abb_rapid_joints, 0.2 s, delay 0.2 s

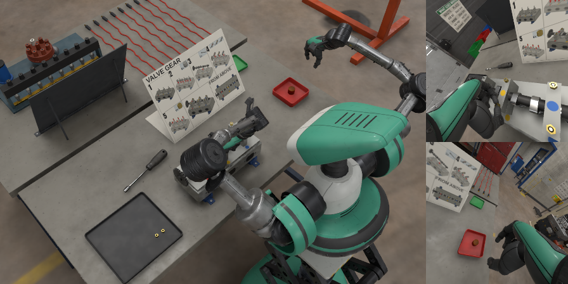R joints 112 87 -78 114 -103 86 -140, 471 -399 251, 0 0 -100, 97 -25 0, 23, tips 15 21 125, 15 73 125, 6 44 74, -10 40 66, -21 39 59. L joints 145 23 -122 122 95 -88 135, 420 96 153, 0 0 -100, -65 -76 0, 0, tips 18 -36 105, 19 -57 108, 7 -44 64, -9 -41 57, -21 -41 52. Torso joints 226. Base. Camera -263 698 1404, 47 -38 -80, -65 -76 -2
T_ROB_R: MoveAbsJ [112.1,86.8,-77.6,114.1,-102.9,85.7,-139.9], vmax, fine, tool0;
T_ROB_R: g_MoveTo 22.8;
T_ROB_R: Set_thumb [14.9,20.6,124.7];
T_ROB_R: Set_index [15.0,73.2,125.1];
T_ROB_R: Set_middle [5.8,43.5,74.3];
T_ROB_R: Set_ring [-9.6,40.2,65.6];
T_ROB_R: Set_little [-21.3,38.9,59.4];
T_ROB_L: MoveAbsJ [144.5,23.5,-122.0,121.9,95.4,-87.9,134.8], vmax, fine, tool0;
T_ROB_L: g_MoveTo 0.0;
T_ROB_L: Set_thumb [17.8,-36.1,105.4];
T_ROB_L: Set_index [19.4,-56.6,107.9];
T_ROB_L: Set_middle [6.7,-43.9,64.0];
T_ROB_L: Set_ring [-9.3,-40.7,57.2];
T_ROB_L: Set_little [-21.3,-40.5,51.8];
Set_torso [226.3];
Set_base [0.0,0.0,0.0];

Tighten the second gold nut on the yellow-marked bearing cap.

T_ROB_R: MoveAbsJ [112.2,86.8,-77.5,113.9,-102.9,85.7,-140.0], vmax, fine, tool0;
T_ROB_R: g_MoveTo 22.6;
T_ROB_R: Set_thumb [15.0,20.6,124.7];
T_ROB_R: Set_index [15.0,73.4,125.2];
T_ROB_R: Set_middle [5.7,43.6,74.5];
T_ROB_R: Set_ring [-9.7,40.2,65.1];
T_ROB_R: Set_little [-20.7,39.2,59.6];
T_ROB_L: MoveAbsJ [144.2,45.6,-122.7,134.6,75.7,-65.9,88.3], vmax, fine, tool0;
T_ROB_L: Set_thumb [19.5,-46.0,100.5];
T_ROB_L: Set_index [20.9,-45.8,101.8];
T_ROB_L: Set_middle [6.7,-44.9,62.7];
T_ROB_L: Set_ring [-10.0,-43.3,55.7];
T_ROB_L: Set_little [-21.2,-41.3,51.2];
Set_torso [225.3];
Set_base [0.0,0.1,0.0];
